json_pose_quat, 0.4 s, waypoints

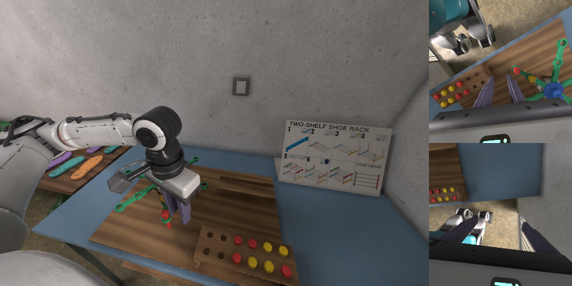R 310 -320 320, 0 0 -100, 0 -100 0, 128. L 302 220 179, 0 0 -100, 13 99 0, 36. Base. Camera 150 40 549, 75 37 -55, 44 -90 0
{"right": {"position": [0.310, -0.320, 0.320], "rotation": [0.001, 1.000, 0.000, 0.000], "gripper": 0.128}, "left": {"position": [0.302, 0.220, 0.179], "rotation": [0.002, 0.063, 0.998, 0.001], "gripper": 0.036}, "base": [0.000, 0.000, 0.000]}

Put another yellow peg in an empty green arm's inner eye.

{"right": {"rotation": [0.000, 1.000, 0.000, 0.000]}, "left": {"position": [0.312, 0.073, 0.157], "rotation": [-0.001, 0.203, 0.979, 0.001]}}
